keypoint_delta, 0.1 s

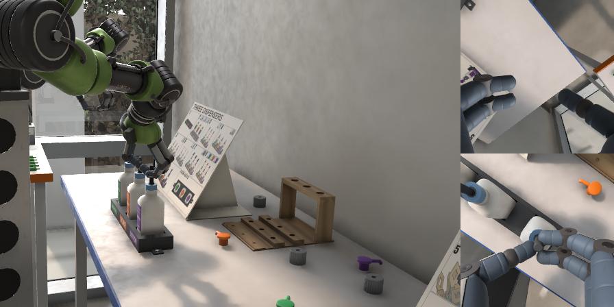R -165 301 1171, 16 94 29, 89 -1 -45, 0, tips 0 -9 129, 12 10 131, -12 6 129. L -406 221 1616, 0 100 0, -90 0 43, 45, tips 0 32 130, 12 -31 131, -12 -31 131. Base. Camera 464, 1 20 98, 100 -5 0

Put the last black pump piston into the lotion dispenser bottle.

R499502500t500503498i500495498m500500500 L500500500503500498495500502t500500500i500500499m500500499 B500500500
